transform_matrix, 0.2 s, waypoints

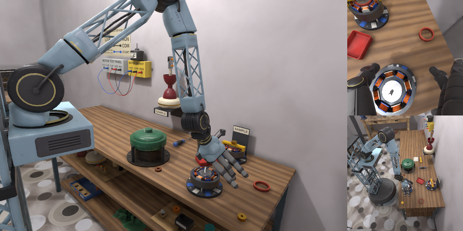R 673 -203 100, 53 -6 -84, -10 -100 1, 131, tips 0 -79 176, 30 121 160, 0 75 179, -30 121 160. Base. Camera 13 -741 583, 57 77 -29, 81 -59 3
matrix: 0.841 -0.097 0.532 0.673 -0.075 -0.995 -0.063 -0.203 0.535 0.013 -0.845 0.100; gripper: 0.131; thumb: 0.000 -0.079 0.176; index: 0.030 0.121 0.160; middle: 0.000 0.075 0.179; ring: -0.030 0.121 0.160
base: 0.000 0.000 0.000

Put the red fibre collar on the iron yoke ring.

matrix: 0.851 -0.166 0.498 0.733 -0.139 -0.986 -0.090 -0.245 0.506 0.007 -0.863 0.097; gripper: 0.104; thumb: 0.000 -0.067 0.176; index: 0.030 0.124 0.157; middle: 0.000 0.058 0.178; ring: -0.030 0.125 0.157
base: 0.000 0.000 0.001
